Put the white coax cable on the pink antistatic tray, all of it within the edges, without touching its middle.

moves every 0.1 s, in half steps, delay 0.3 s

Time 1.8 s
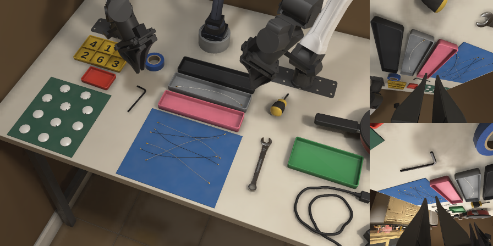C554 R466730464542577451561516577016 L536724447442581502482489402016

R569516512518462509500 L489536518502540484500
R562518514518460509500 L493534513502540484500
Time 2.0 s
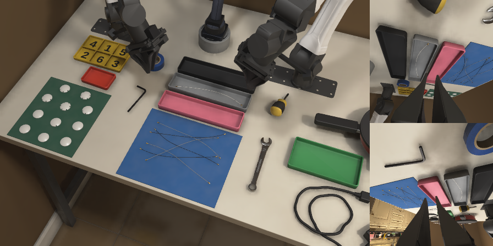C554 R473731465545581461550513585016 L534727449447584510468491406016

R552518514516464508500 L496528509502536486500
R541516509514470508500 L497522505501530488500
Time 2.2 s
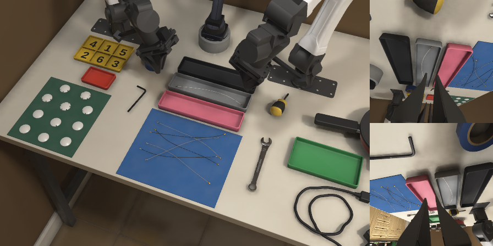C554 R480732466546584472539509592016 L533730450453587517456494410016

R526512505509482504500 L497514503500520492500
hold
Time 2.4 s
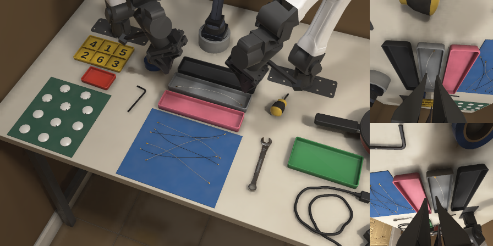C554 R485733467547587483527504596016 L532733452460588523445497416016

R506502502502496501500
hold
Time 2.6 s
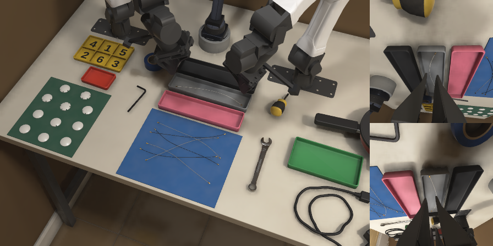C554 R489735468546588490519501598016 L532735452465590527438500421016

hold
R504514501 L500514500
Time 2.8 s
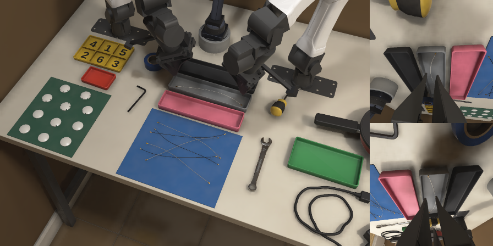C554 R489735468546589491518500598016 L532736452466590528436500423016

R506536502 L496536501
R506554502 L496554501
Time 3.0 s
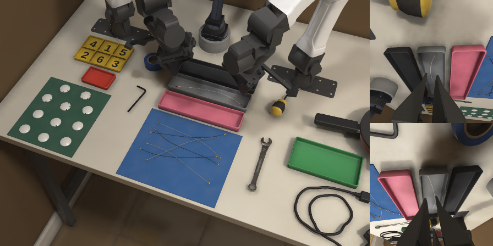C554 R490736468546589492517500599016 L532736452466590528437500423016

R505560503 L498556501
R503554503 L502548501
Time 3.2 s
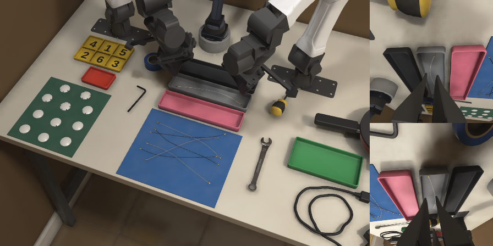C554 R490737467546589492517500599016 L532737452466590528436500423016

R502544501 L504538499
R498534499 L504534501
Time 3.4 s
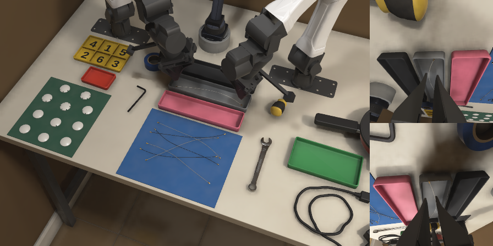C554 R490742468546589492517500599016 L531742452466590528436500423016

R499530502 L502530501
R499522504 L501524498
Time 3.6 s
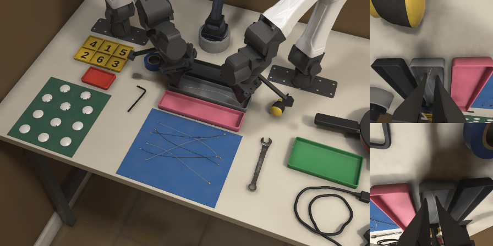C554 R491747467546589492517500599016 L531746452466590528436500423016

R499516504
R497516503
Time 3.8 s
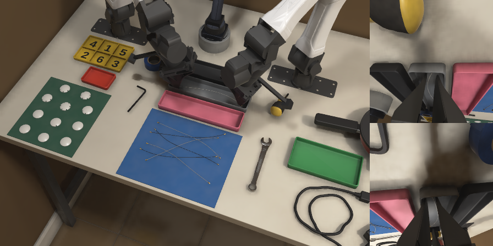C554 R491749467546589492517500599016 L531749453466590528436500423016

hold
R499516504502500501485 L501510498499500498484
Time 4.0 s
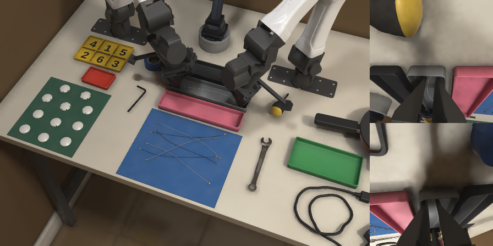C554 R491750467546588492517501599015 L531750453466590528436500423016

hold
R495516503
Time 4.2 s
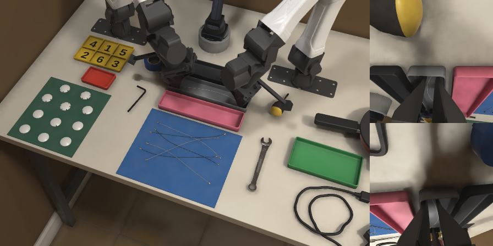C554 R491750467546588492517500599015 L531750453466590528436500423016

hold
hold
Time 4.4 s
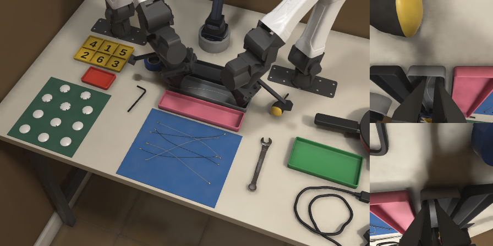C554 R491750467546588491517501599002 L531750453467590528436500423016

hold
hold
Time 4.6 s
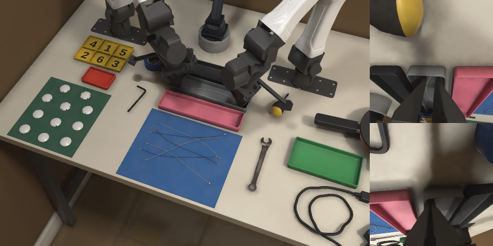C554 R491750466547588491517501599001 L531750453466590528436500423016

hold
hold
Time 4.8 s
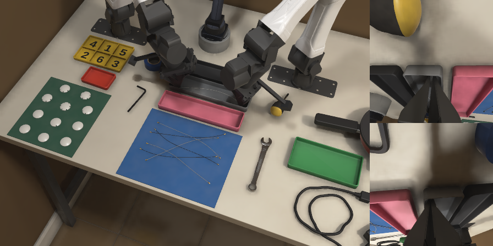C554 R491750466547588491517501599001 L531750452466590528436500423002

R496504509 L504498501
R496484507 L501476502
R493456502 L501450498
R496430493 L496428491
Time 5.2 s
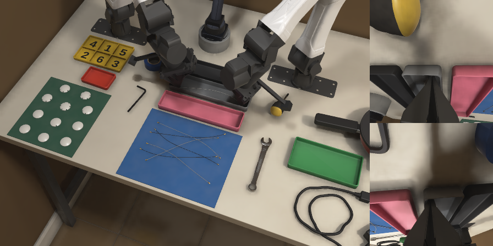C554 R491750466547588491517501599001 L531750452466590528436500423001

R498430485 L497436489
R499456489 L500462494
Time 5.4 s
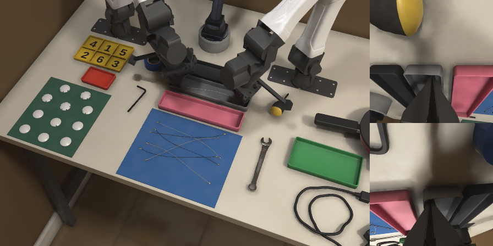C554 R491749467546589492517500599001 L531749453467590528436501423001

hold
hold
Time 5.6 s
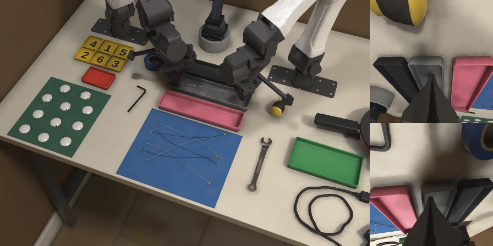C554 R490744467545589494517499599001 L531743452467590528436501423001

hold
R499494496 L498496493
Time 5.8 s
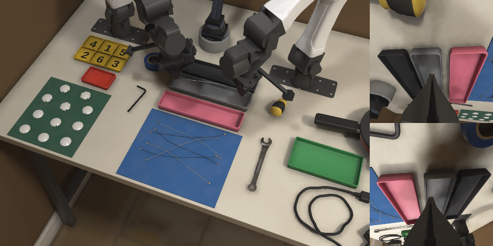C554 R490739466546589492517500599001 L531739452467590528436501423001

R493490478 L492492475
R484486457 L483488456
R478494441 L477494436
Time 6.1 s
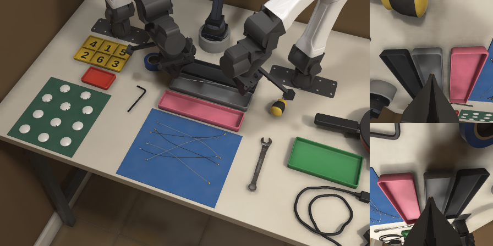C554 R490739466545589493517499599001 L531739452467590528436501423001

R475504438 L475502429
R479520447 L480518441
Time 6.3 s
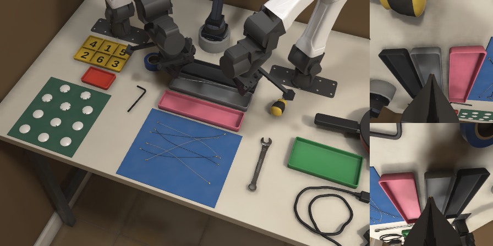C554 R489738465545589493517500599001 L530738450467590528436500423001

R483530461 L483532461
R489544479 L491548481
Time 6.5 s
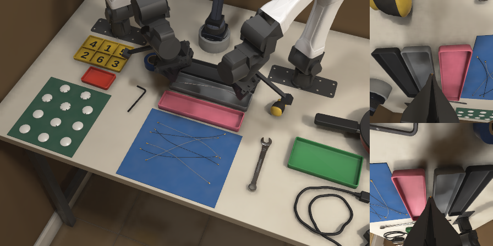C554 R487737459546589492517500599001 L528737445467590527436500423001

R495552488 L492554490
R499552496 L499550498
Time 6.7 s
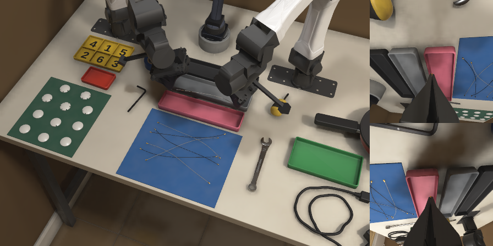C554 R485739454546589492517500599001 L526739438467590527436500423001

R502542501 L502538499
R502526501 L502522501
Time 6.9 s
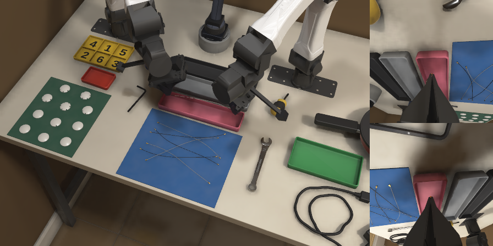C554 R484742451546589492517500599001 L525742436467590527436500423001

hold
hold
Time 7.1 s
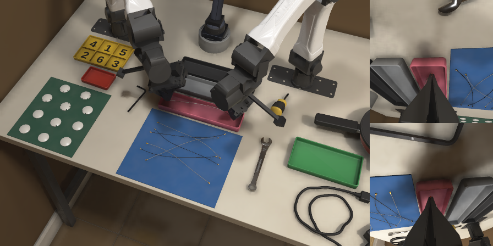C554 R484747451546589492517500599001 L525747436467591527436500423001

hold
R499504502500500500515 L500504500502500501514
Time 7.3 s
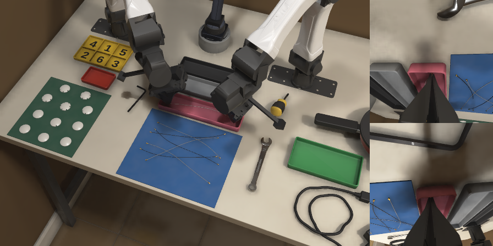C554 R484750451546589492517500599001 L525750436467591527436500423001

hold
hold
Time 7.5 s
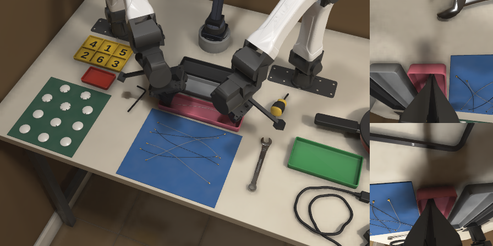C554 R484750450546589492517500599001 L525750436467591527436500423001

hold
R499494502 L500490500
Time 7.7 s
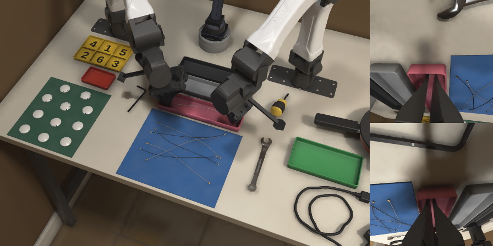C554 R484750451546589492517500599015 L525750436467590527436500423015

R498476501 L502470501
R487448501 L507442496
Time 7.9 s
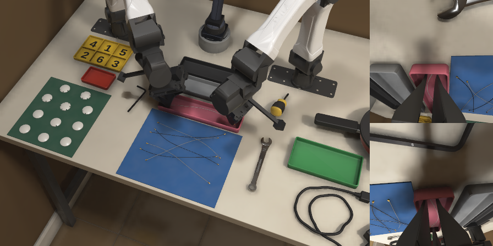C554 R484750450546589492517500599016 L525750436467590528436500423015

R477418500 L517418484
R458404501 L528408472
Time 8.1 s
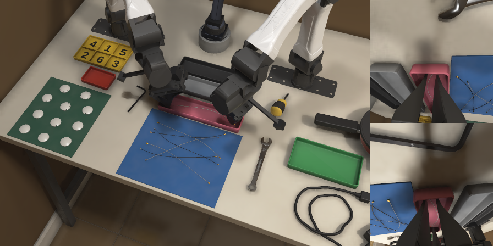C554 R484749451546589492517500599016 L525749436468590528436501423015

R442406508 L539410461
R446430509 L536434466
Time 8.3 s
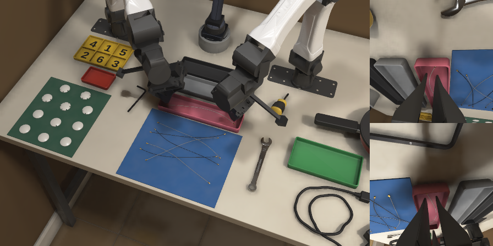C554 R483745451545589493517499599016 L526744435468590528436501423015

R469462506 L522462481
hold
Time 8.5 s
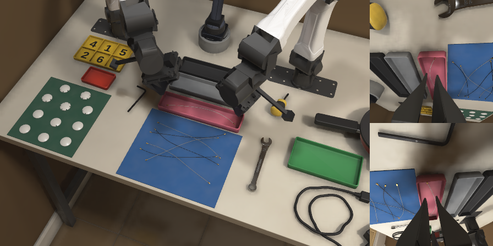C554 R478736451545589492517500599016 L529735432467590528436501423015

hold
hold
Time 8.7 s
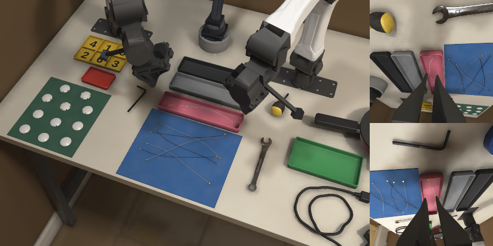C554 R473730452545589492517500599016 L533730429467590528436501423015

hold
hold
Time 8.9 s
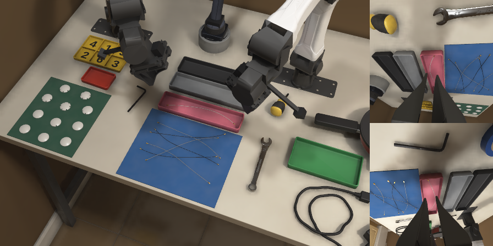C554 R473730452545589492517500599016 L533729429468590528436501423015

hold
hold
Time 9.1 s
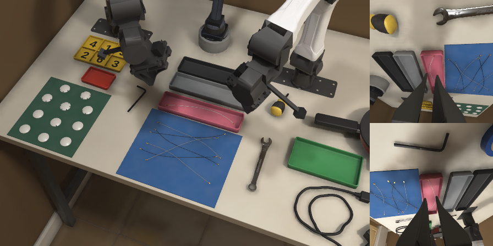C554 R473730452545589493517500599016 L533729429468590528436501423015

hold
hold
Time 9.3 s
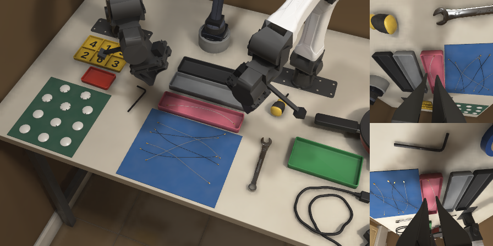C554 R473730452545589493517500599016 L533729429468590528436501423015

hold
hold
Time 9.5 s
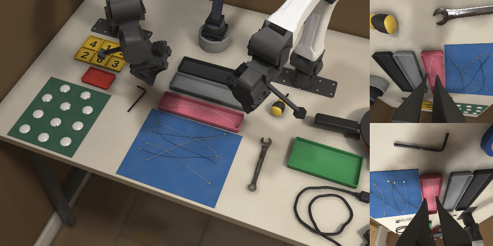C554 R473730452545589492517500599016 L533729429468590528436501423015

done
